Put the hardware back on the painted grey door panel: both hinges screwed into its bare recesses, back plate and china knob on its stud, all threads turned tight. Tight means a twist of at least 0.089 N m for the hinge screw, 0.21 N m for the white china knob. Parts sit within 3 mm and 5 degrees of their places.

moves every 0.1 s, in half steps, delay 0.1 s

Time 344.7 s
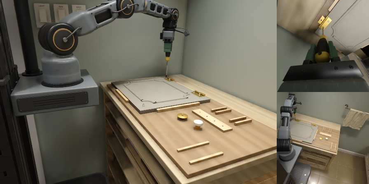C519 R544538544500600500492500400033e480484489

R499500497501396503500
R500500496500396500500
R499500497500394500500
R499498497502394501500
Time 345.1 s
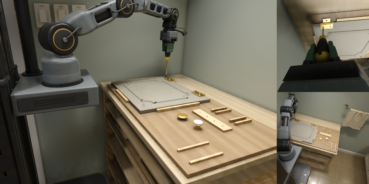C519 R544539543500600500565500424033e480483488

R499500497502402501500
R501506498500438500500
R501512498500482500500
R500508500500520500500
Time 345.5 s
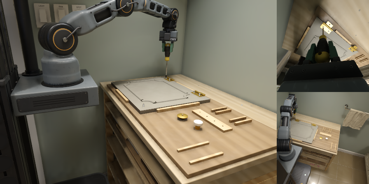C519 R544539543500600500596500471033e480483488

R498504499500542500500
R499504502499552502500
R499504502499556502500
R499504502500556500500
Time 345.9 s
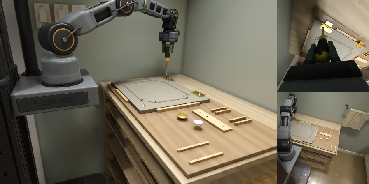C519 R544540543500600500582500443033e480483488

R499504502500556500500
R499504502499554502500
R499504502499554502500
R499504502500554500500
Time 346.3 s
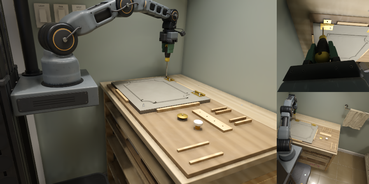C519 R544540544500600500553500415033e480483489

R499504502500554500500
R502504501499554502500
R502504501499556502500
R500504500500556500500
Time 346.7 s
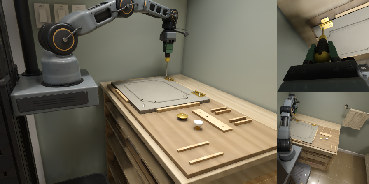C519 R544540544500600500514500401033e480484489

R499504502500556500500
R501504503500554500500
R502504501500554500500
R502504501500556500500
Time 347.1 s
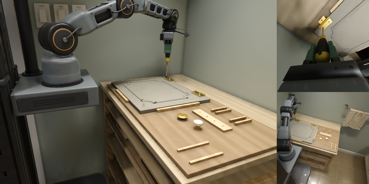C519 R544540544500600500473500404033e480484489

R502504501500554500500
R502504501500554500500
R502504501500554500500
R502504501500554500500
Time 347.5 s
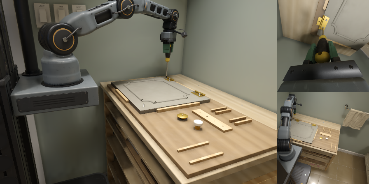C519 R544540544500600500437500422033e481485489

R502504501500552500500
R502504501500534500500
hold
hold
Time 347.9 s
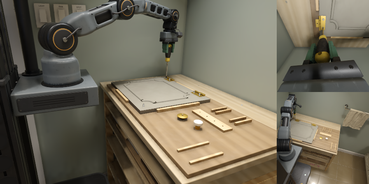C519 R544540544500600500417500444033e481486489

R502504501500522500500
R503504499500546500500
R503504499500554500500
R501504498500554500500
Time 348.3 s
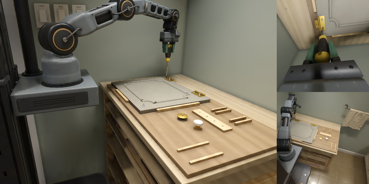C519 R545540544499600500407499464033e481486489

R501504498498554499500
R503504499498554499500
R503504499498556499500
R501504498498556499500
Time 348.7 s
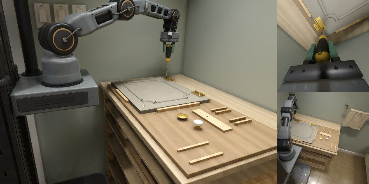C519 R545540544499600500400499504033e481487489

R501504498499554497500
R501504498500550500500
R503504499500532500500
hold
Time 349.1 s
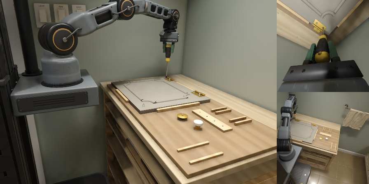C519 R545540544499600500409499540033e481486489

hold
R500496500
R500490500500494500500
R500490500500462500500
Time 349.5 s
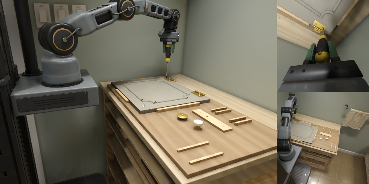C519 R545540544499600500409500542033e481486489

R499496502500426500500
R499500502502406501500
R499500502502398501500
R497498501502396501500
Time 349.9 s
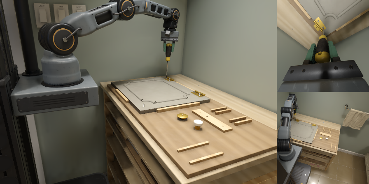C519 R545539544500600500401500486033e481486489

R496498502502396501500
R497498501502396501500
R497500498500396500500
R497500498500396500500
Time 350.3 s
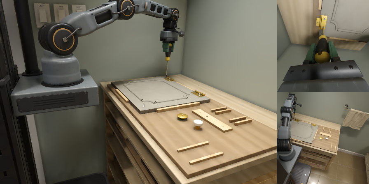C519 R544539544500600500440500420033e480485489

R497498498502394501500
R497498498501394503500
R498500496500396500500
R499500497500396500500
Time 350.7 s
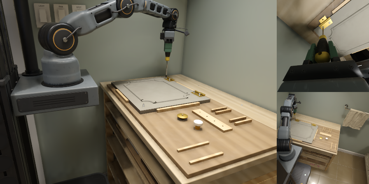C519 R544539544500600500516500401033e480483489

R499498497502396501500
R499500497502396501500
R499500497500402500500
R501506498500438500500
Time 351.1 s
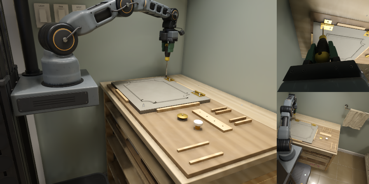C519 R543539543500600500581500441033e480482488

R501512498500482500500
R500510500500520500500
R500504500500544500500
R499504502499554502500
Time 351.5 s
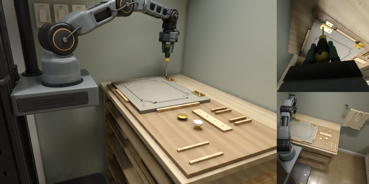C519 R543540543500600500585500447033e480483488

R499504502499554502500
R499504502500556500500
R499504502500556500500
R501504503500556500500
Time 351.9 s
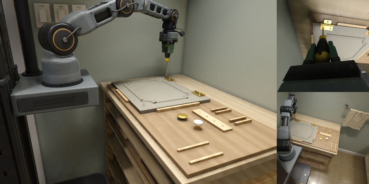C519 R543540543500600500557500418033e480483488

R501504503499556502500
R501504503500554500500
R500504500500556500500
R500504500500556500500
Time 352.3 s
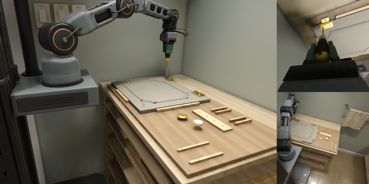C519 R544540544500600500519500402033e480484489

R502504501500556500500
R501504503500556500500
R502504501498556499500
R502504501500556500500
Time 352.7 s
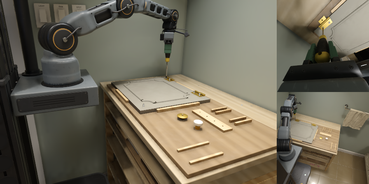C519 R544540544500600500478500402033e480485489

R502504501500556500500
R502504501500554500500
R502504501498554499500
R502504501500556500500
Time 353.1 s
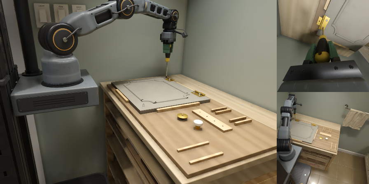C519 R544540544500600500441500419033e481485489

R503504499500556500500
R503504499500556500500
R502504501498552499500
R502504501498532499500
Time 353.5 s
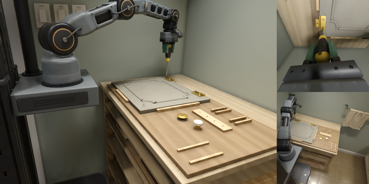C519 R544540544500600500414500450033e481486489

R500504500500512500500
hold
hold
R502504501500520500500
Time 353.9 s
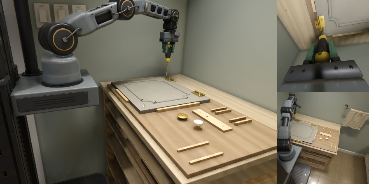C519 R544540544500600500409500458033e481486489

R503504499500540500500
R503504499500546500500
R501504498498546499500
R501504498498548499500
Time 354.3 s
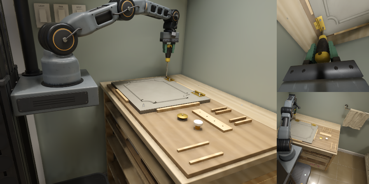C519 R545540544499600500401499483033e481487489

R501504498498548499500
R501504498500548500500
R501504498498548499500
R501504498498548499500
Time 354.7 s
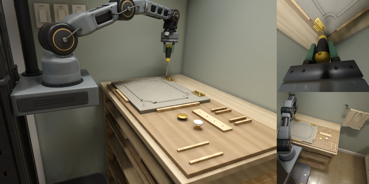C519 R545540544500600500402500519033e481486489

R501504498498544499500
R501504498500528500500
hold
hold
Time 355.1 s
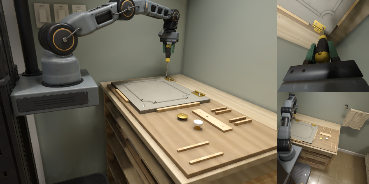C519 R545540544500600500410500543033e481486489

R500496500
R499492502500494500500
R499490502500462500500
R499496502500426500500
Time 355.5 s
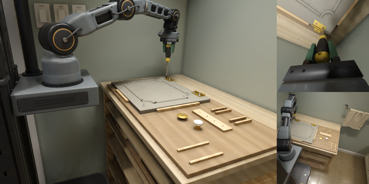C519 R545539544500600500407500537033e481486489

R499500502502406501500
R496500502502398501500
R496498500502396501500
R496498500500394500500
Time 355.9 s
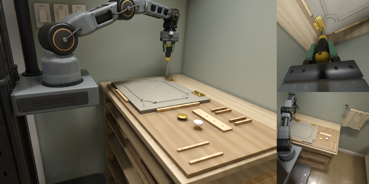C519 R544539544500600500405500468033e481485489

R497498501500394500500
R496498500502396501500
R497500498501394503500
R498500496501396503500
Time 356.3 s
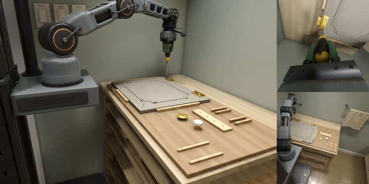C519 R543539544500600500458500409033e480484489

R499500497502396501500
R499500497502396501500
R500498496500396500500
R500500496500396500500
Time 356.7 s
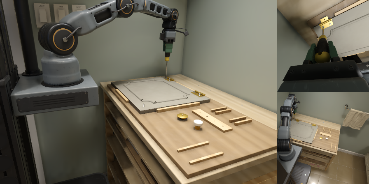C519 R543539544499600500535500406033e480483489

R499498497502394501500
R499500497502402501500
R501506498500438500500
R501510498500482500500
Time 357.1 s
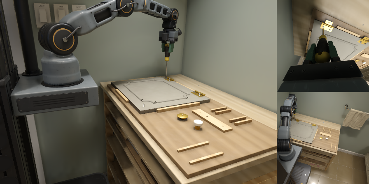C519 R543539543500600500589500454033e480483488

R500508500500520500500
R497504501500544500500
R497504501500554500500
R499504502499556502500
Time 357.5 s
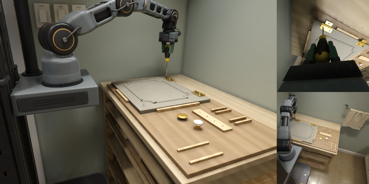C519 R543540543500600500579500439033e480482488

R499504502499556502500
R499504502499556502500
R499504502500556500500
R499504502499556502500
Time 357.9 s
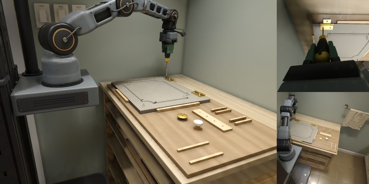C519 R543540544500600500547500412033e480483488

R499504502499556502500
R499504502500556500500
R499504502500556500500
R499504502499556502500
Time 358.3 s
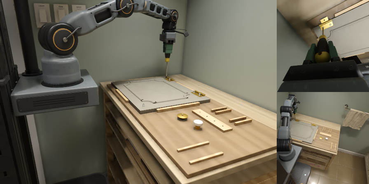C519 R543540544501600500507500400033e480483489

R501504503499556502500
R500504500500556500500
R500504500500556500500
R502504501499556502500
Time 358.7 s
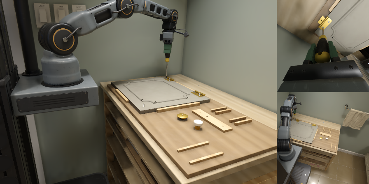C519 R544540544501600500466500406033e480484489

R502504501499558502500
R500504500500560500500
R500504500500560500500
R502504501500562500500
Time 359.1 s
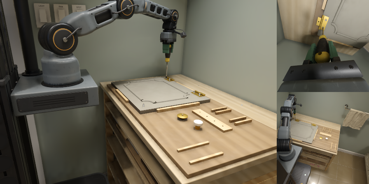C519 R544540544500600500432500426033e480485489

R502504501500562500500
R502504501500564500500
R502504501500564500500
R502504501500562500500
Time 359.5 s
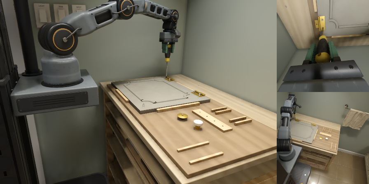C519 R544540544500600499406500465034e481486489

R503504499501562498500
R503504499501560498500
R503504499500562500500
R504504500500564500500
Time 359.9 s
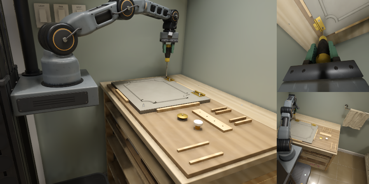C519 R544540544500600499400500499033e481486489

R503504499500564500500
R503504499501558498500
R503504499501538498500
hold
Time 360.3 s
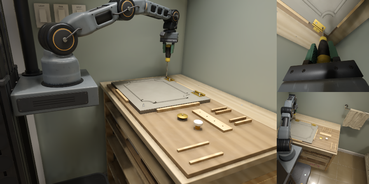C519 R545540544500600500408499538033e481486489

hold
R503490499498500499500
R503476499498490499500
R501466498500468500500
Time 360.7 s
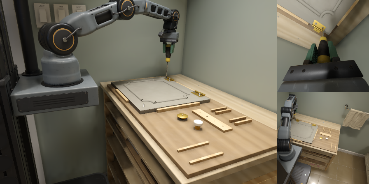C519 R545540544500600500408500539032e481486489

R499472494502442501500
R502488492500416500500
R504496493500396500500
R502498492502388501500
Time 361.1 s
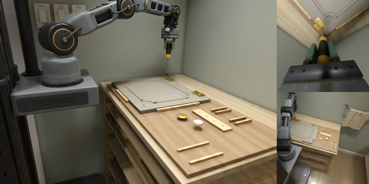C519 R545535543500600500401500489032e481485488

R504500490501388503500
R504500490502386501500
R502502492502386501500
R502500492500386500500
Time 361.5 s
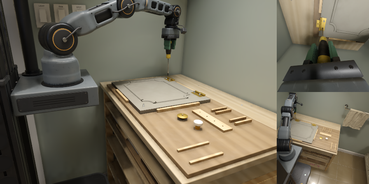C519 R546535541500600500443500418032e481483487

R502498492500386500500
R502500492502386501500
R504500490502386501500
R504500490500384500500
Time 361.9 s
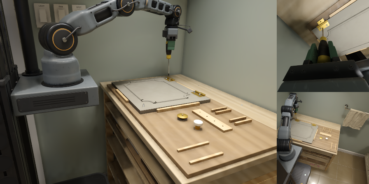C519 R547535539500600500525500403032e481482486

R502500492499386502500
R502502492501388503500
R504502490502386501500
R502500489502384501500
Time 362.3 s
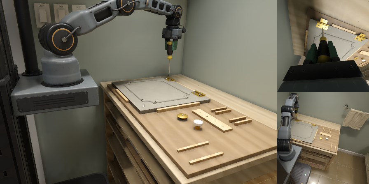C519 R547536538499600500590501457032e481481485

R501498491500386500500
R502500492500386500500
R502500492502386501500
R504500493502386501500
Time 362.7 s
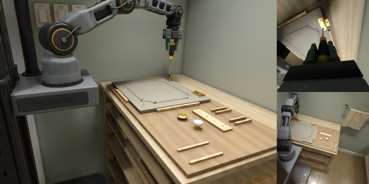C519 R548536536500600500592500540032e481480484

R504500493502388501500
R502500492500404500500
R501500494500426500500
R500498496500458500500
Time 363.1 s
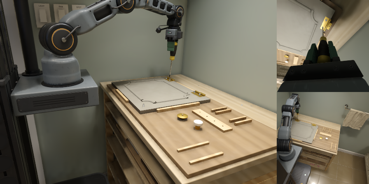C519 R549536534500600500537500593032e481479483

hold
R500498500500498500500
hold
hold
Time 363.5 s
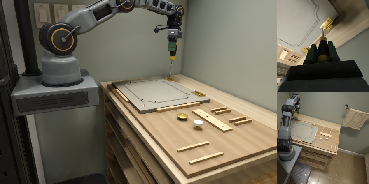C519 R549536534500600500526500597032e481479483

hold
R502508501500506500500
R503518502500510500500
R503518499
R501512498500510500500
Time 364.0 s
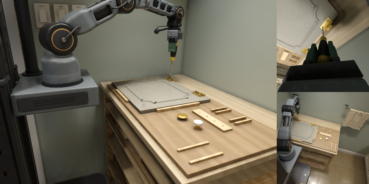C519 R549538534500600500530500595032e482480484

R498506499500546500500
R501506498500586500500
R499506497500604500500
R499504497500608500500
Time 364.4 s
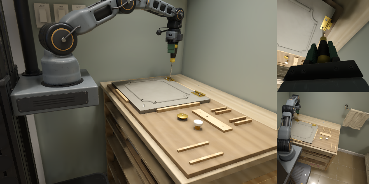C519 R549539534500600500568500574032e482480483

R498504499498606499500
R498504499498608499500
R498504499498608499500
R498504499500608500500
